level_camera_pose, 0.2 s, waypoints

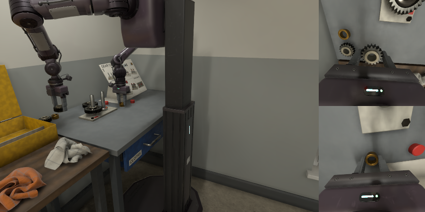R -256 416 1283, 0 100 0, -89 0 46, 37. L -526 345 993, 0 100 0, 89 0 -46, 60. Base. Camera 1237, 0 32 95, 100 1 0
R436604571500600500411500546037 L369586498500600500589500454060 B500500500

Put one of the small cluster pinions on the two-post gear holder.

R436604571500600500411500546027 L372578502500600500589500454050
